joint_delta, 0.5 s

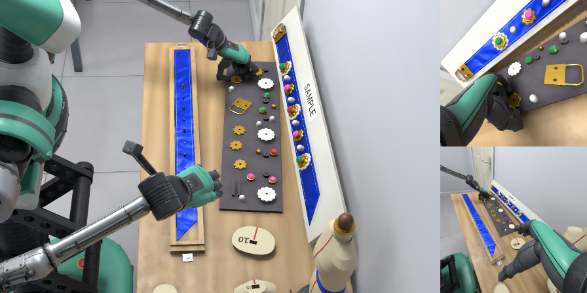R joints 74 97 -53 123 128 -61 -6, 391 -242 278, -21 37 -91, 80 60 6, 96, tips 15 -12 123, 21 106 124, 4 106 125, -13 107 122, -28 104 102. L joints 68 74 -80 91 58 -37 37, 557 421 5, 0 0 -100, -100 -9 0, 28, tips 16 -17 106, 16 -77 108, 6 -44 75, -10 -40 67, -21 -39 60. Torso joints 207. Base. Camera 394 -1116 1305, 6 70 -71, 100 -6 2

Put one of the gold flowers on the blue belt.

R500499500500500500501500t500500500 L498499500500495501504493t501495500i501505500m500500500r500500500l500500500 B500500500
